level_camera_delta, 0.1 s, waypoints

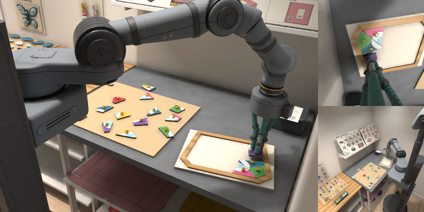R 324 608 788, -1 100 0, -96 -1 -27, 11. Base. Camera 666, 1 50 86, 100 -1 0

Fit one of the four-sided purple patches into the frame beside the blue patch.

R501509501500499499490 B500500500
